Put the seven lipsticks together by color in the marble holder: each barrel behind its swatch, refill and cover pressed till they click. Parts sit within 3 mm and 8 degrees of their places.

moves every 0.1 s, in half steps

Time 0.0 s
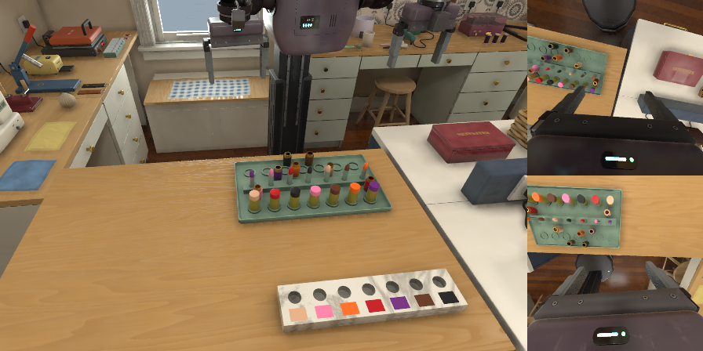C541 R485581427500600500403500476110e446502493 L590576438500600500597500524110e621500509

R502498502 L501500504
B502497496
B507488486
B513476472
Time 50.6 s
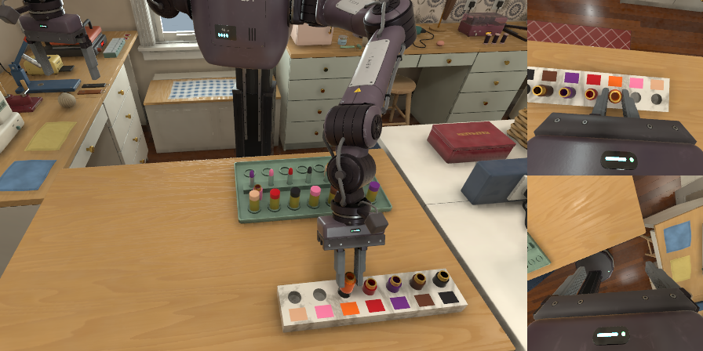C541 R388581429500600500402500518110e379501505 L541637328506588453401500488023e565550426

hold
L501498504
L501498506
hold
hold
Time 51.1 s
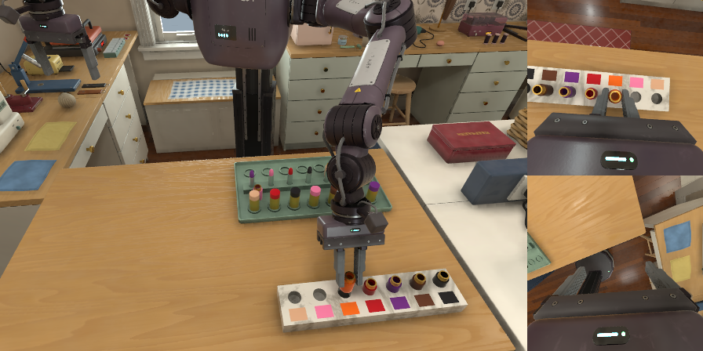C541 R388581429500600500402500518110e379501505 L541637328506588453401500488023e566550426

hold
L500504502
L500510502
L500514502
L502514502
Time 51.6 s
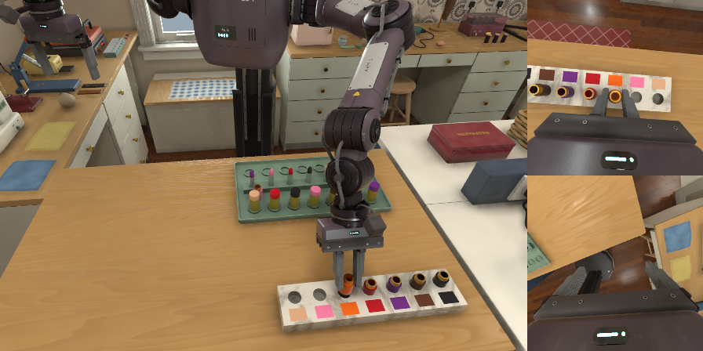C541 R388581429500600500402500518110e379501505 L540639328506588453401500488023e565552426

L502512502
L502512502
L501516504
L501518504
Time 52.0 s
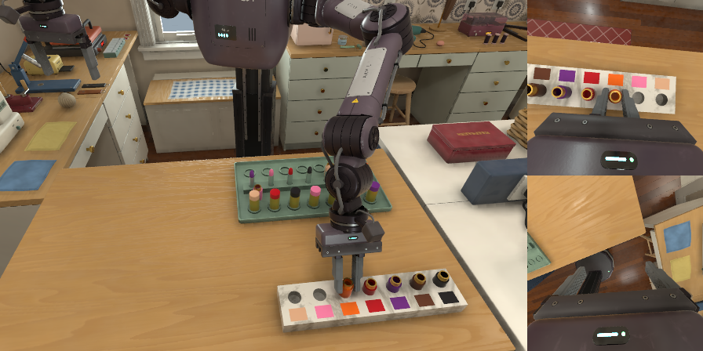C541 R388581429500600500402500518110e379501505 L541643328506588453401500488023e565554426

L500512502
L500506502
hold
hold
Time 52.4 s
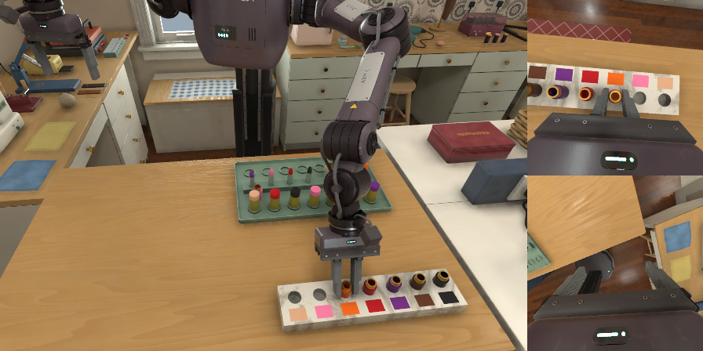C541 R388581429500600500402500518110e379501505 L541645328506588452401500488023e564555426

L501498504500500500514
hold
hold
hold
L502498502
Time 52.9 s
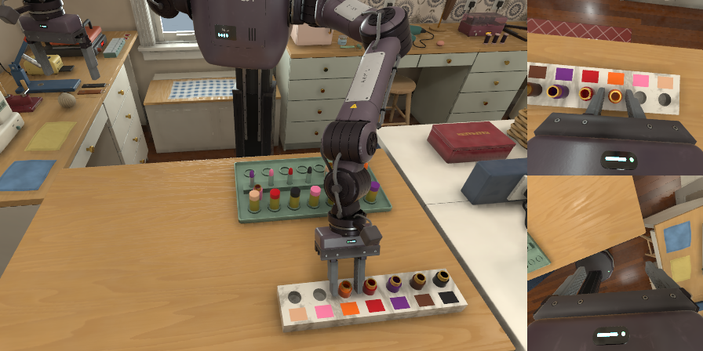C541 R388581429500600500402500518110e379501505 L541645328506588453401500488037e564555426

hold
L500496502
L499476504
L496454511
L480452539498496500500
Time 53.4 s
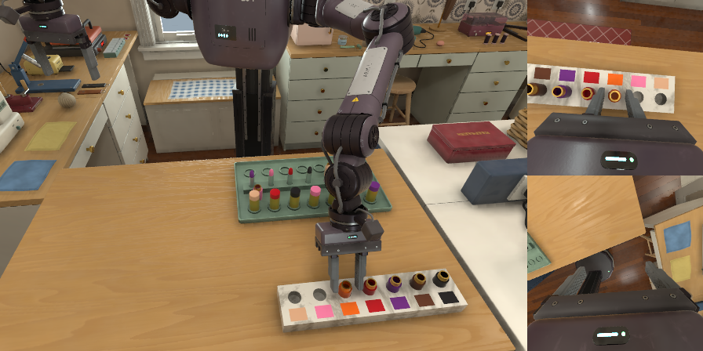C541 R388581429500600500402500518110e379501505 L540640329506588452401500488037e566552426

L462462568500490500500
L451474584500488500500
L446486589500488500500
L445494591500488500500e498490500
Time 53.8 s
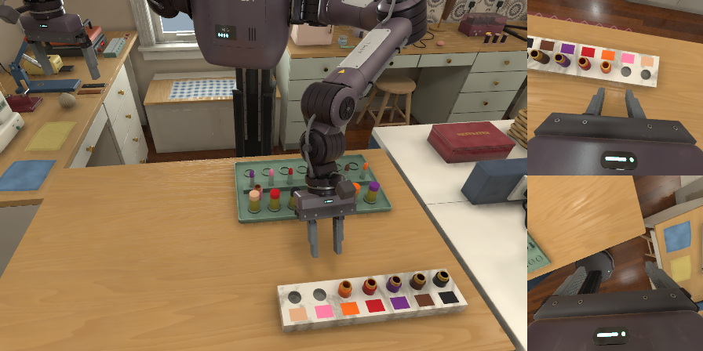C541 R388581429500600500402500518110e379501505 L530634346509587452402500481037e572547430

L445498591502488500503e490486498
L447500592502488500500
L447500592500488500500
L447500592500488500500
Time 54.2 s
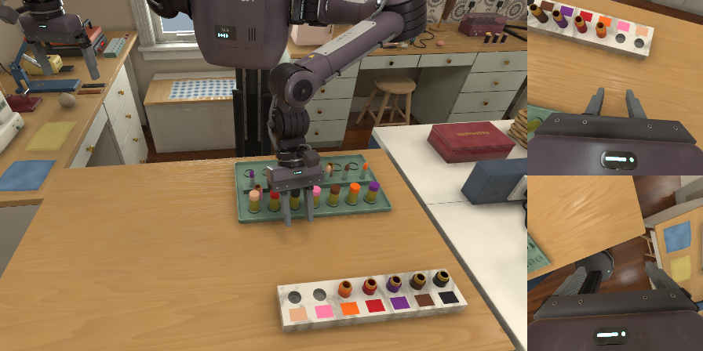C541 R388581429500600500402500518110e379501505 L518634365513587453404500472040e570545429

L445498591502488500500
L445500591502488500500e438476482
L445500591500488500500e419448486
L448502588500488500500e410446491
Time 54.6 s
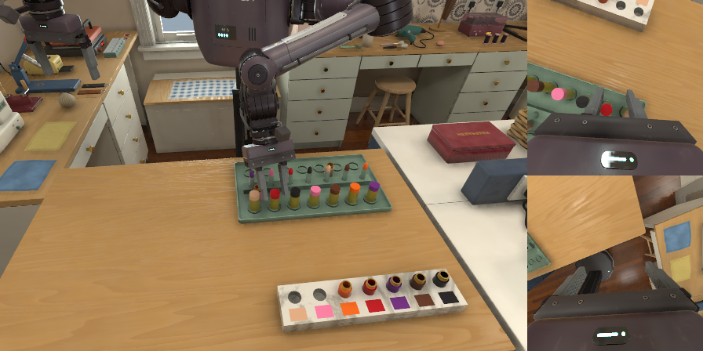C541 R388582429500600500402500518110e379502505 L506634385517587455407499464040e558539426

L453506583502488500500e409456496
L465510562502492500500e429476498
L480514541e451488501
L492510521
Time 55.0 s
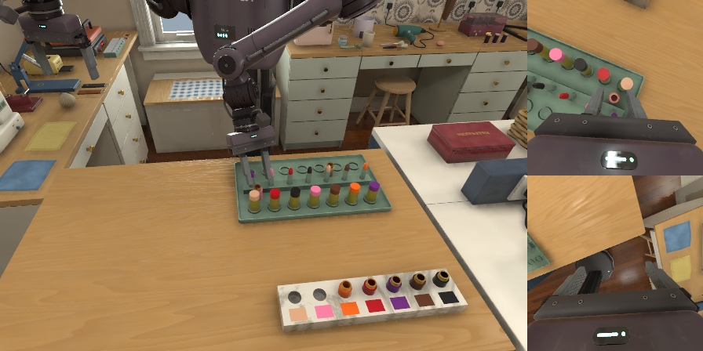C541 R387582429500600500402500518110e379502505 L497636399520588456409500458040e543532426

hold
hold
L502498502500500500500
L502502502
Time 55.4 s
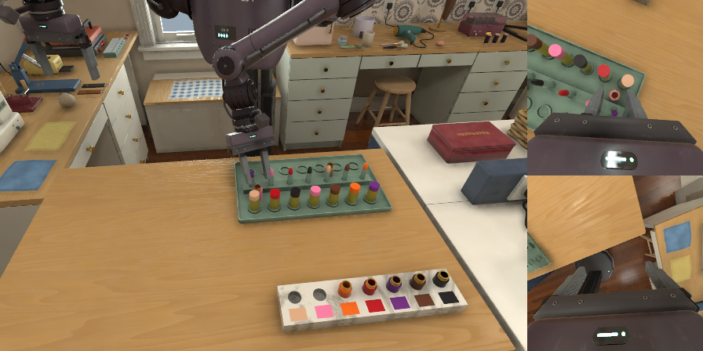C541 R388581429500600500402500518110e379502505 L497637399520588456409500458040e542532426

L502520500
L502540500
L502544500
L502538500
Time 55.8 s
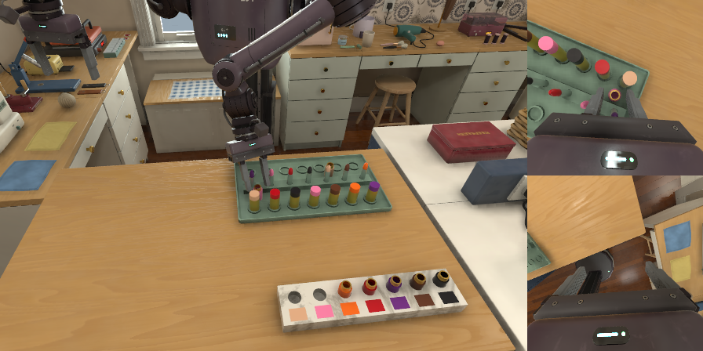C541 R388582429500600500402500518110e379502505 L497644399520588456409500458040e540537424

L502522502
L502506502
hold
L504498503500500500460
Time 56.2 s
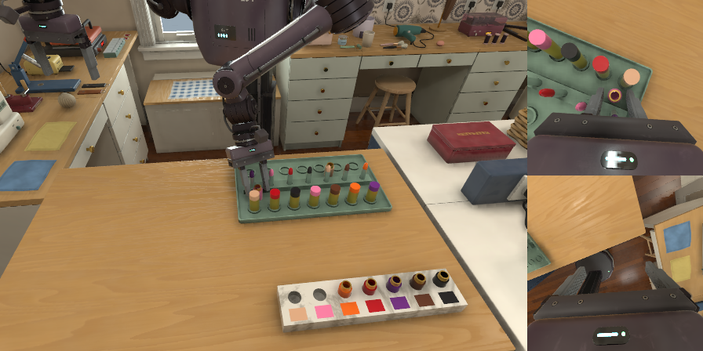C541 R388581429500600500402500518110e379502505 L497647399520588456409500458040e539539424

hold
hold
hold
hold
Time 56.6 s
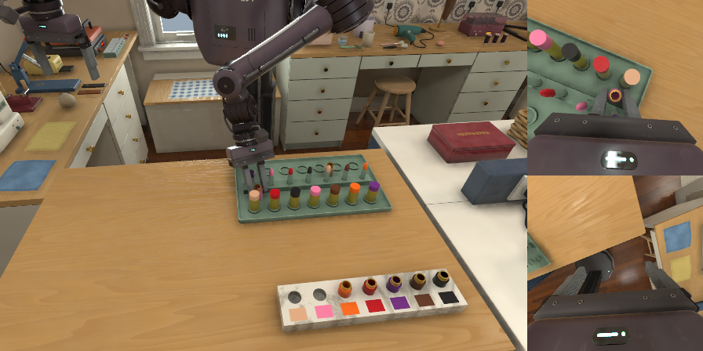C541 R388582429500600500402500518110e379502505 L497647399520588456409500458024e539539424

hold
L502496502
L502476502
L502452500
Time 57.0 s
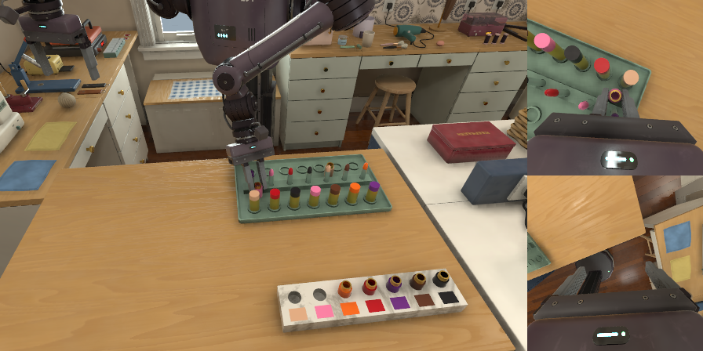C541 R388582429500600500402500518110e379502505 L497643399520588456409500458023e540538424

L503426496500504500500
L508412489500508500500e535444521
L517424467500510500500
L528448440500510500500
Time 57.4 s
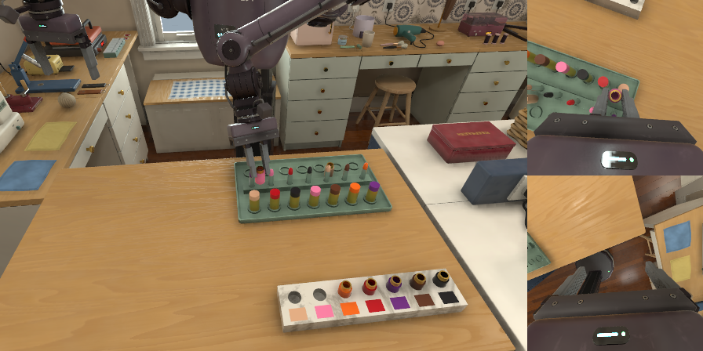C541 R388581429500600500402500518110e379501505 L499627394518588455407500464023e547527428

L536476419500510500500
L542496408500510500500
L543506405500510500500
L543506406498510502500e540538496
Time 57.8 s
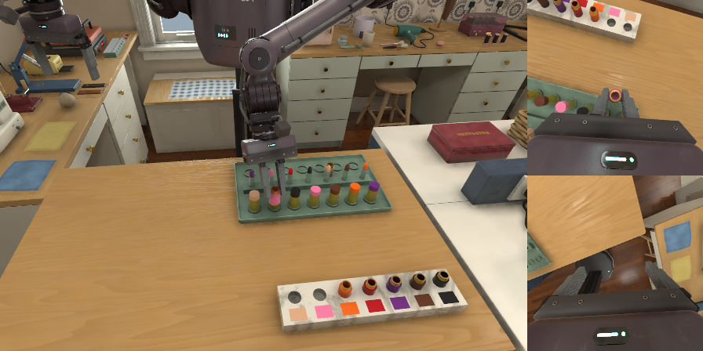C541 R388582428500600500402500518110e379502505 L508626373514588455404501471023e557528429

L542504408498512502500e542550494
L544506409498512500500e525540495
L543504406498510500500e510538492
L541504406500510500500e502540490
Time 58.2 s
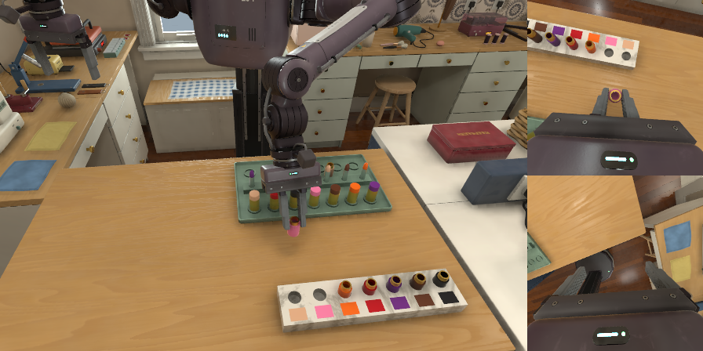C541 R388581429500600500402500518110e379502505 L517628352510588453402500479023e564537428

L543506406500510500500e490530490
L540508408498510500500
L537510414498512500500e471536484
L531516425498510502500e467548481
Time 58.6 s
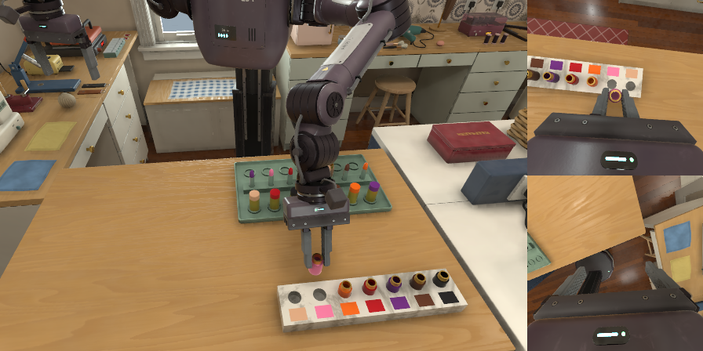C541 R388581429500600500402500518110e379502505 L526630332507588453401500487023e560544425

L521528453500506502500
L508536481
L500526498
L497510504498500500500
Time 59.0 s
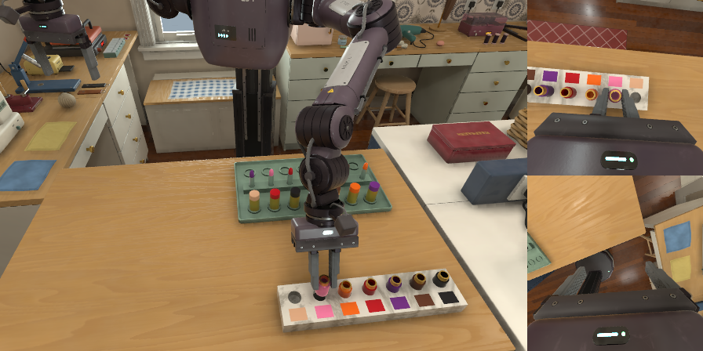C541 R388581429500600500402500518110e379502505 L528637327505588452401500488023e557551424

hold
hold
hold
L499506504
